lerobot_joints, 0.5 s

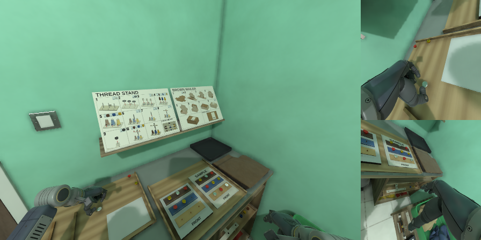R joints 93 15 -56 135 22 -102 -3, 345 -363 107, 5 -4 -100, 95 -31 6, 96, tips 15 -12 123, 21 106 124, 4 106 125, -13 107 122, -28 104 102. L joints 57 50 -56 78 52 -71 -16, 576 345 42, 0 -1 -100, -96 28 0, 16, tips 17 -25 106, 17 -69 108, 7 -43 74, -10 -40 66, -22 -39 60. Torso joints 532. Base. Camera 125 -9 635, 94 -10 -33, -10 -99 0
{"right_j1.pos": 93.0, "right_j2.pos": 15.5, "right_j3.pos": -55.6, "right_j4.pos": 135.0, "right_j5.pos": 22.3, "right_j6.pos": -101.6, "right_j7.pos": -3.3, "right_grip.pos": 100, "right_thumb_x.pos": 15.0, "right_thumb_y.pos": -12.0, "right_thumb_z.pos": 123.1, "right_index_x.pos": 21.1, "right_index_y.pos": 105.6, "right_index_z.pos": 124.2, "right_middle_x.pos": 4.0, "right_middle_y.pos": 106.3, "right_middle_z.pos": 125.3, "right_ring_x.pos": -12.5, "right_ring_y.pos": 106.7, "right_ring_z.pos": 121.6, "right_little_x.pos": -28.1, "right_little_y.pos": 104.4, "right_little_z.pos": 102.2, "left_j1.pos": 57.4, "left_j2.pos": 49.8, "left_j3.pos": -55.7, "left_j4.pos": 77.8, "left_j5.pos": 51.8, "left_j6.pos": -70.7, "left_j7.pos": -16.5, "left_grip.pos": 17, "left_thumb_x.pos": 16.9, "left_thumb_y.pos": -24.9, "left_thumb_z.pos": 106.0, "left_index_x.pos": 17.2, "left_index_y.pos": -68.7, "left_index_z.pos": 107.7, "left_middle_x.pos": 6.6, "left_middle_y.pos": -43.1, "left_middle_z.pos": 73.8, "left_ring_x.pos": -10.2, "left_ring_y.pos": -40.0, "left_ring_z.pos": 65.8, "left_little_x.pos": -21.7, "left_little_y.pos": -38.6, "left_little_z.pos": 59.8, "t1.pos": 532.1, "forward.pos": 0.0, "left.pos": 0.0, "turn_left.pos": 0.0}

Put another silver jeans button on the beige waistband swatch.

{"right_j1.pos": 93.0, "right_j2.pos": 15.5, "right_j3.pos": -55.6, "right_j4.pos": 135.0, "right_j5.pos": 22.3, "right_j6.pos": -101.6, "right_j7.pos": -3.4, "right_grip.pos": 100, "right_thumb_x.pos": 14.9, "right_thumb_y.pos": -12.0, "right_thumb_z.pos": 123.1, "right_index_x.pos": 21.1, "right_index_y.pos": 105.6, "right_index_z.pos": 124.3, "right_middle_x.pos": 3.9, "right_middle_y.pos": 106.3, "right_middle_z.pos": 125.3, "right_ring_x.pos": -12.6, "right_ring_y.pos": 106.7, "right_ring_z.pos": 121.6, "right_little_x.pos": -28.2, "right_little_y.pos": 104.3, "right_little_z.pos": 102.2, "left_j1.pos": 57.8, "left_j2.pos": 48.8, "left_j3.pos": -55.9, "left_j4.pos": 76.4, "left_j5.pos": 51.6, "left_j6.pos": -69.4, "left_j7.pos": -18.3, "left_grip.pos": 17, "left_thumb_x.pos": 17.1, "left_thumb_y.pos": -24.6, "left_thumb_z.pos": 106.5, "left_index_x.pos": 16.8, "left_index_y.pos": -68.7, "left_index_z.pos": 108.1, "left_middle_x.pos": 6.6, "left_middle_y.pos": -43.1, "left_middle_z.pos": 73.9, "left_ring_x.pos": -10.3, "left_ring_y.pos": -39.9, "left_ring_z.pos": 65.7, "left_little_x.pos": -21.4, "left_little_y.pos": -38.6, "left_little_z.pos": 60.0, "t1.pos": 532.1, "forward.pos": 0.0, "left.pos": 0.0, "turn_left.pos": 0.0}
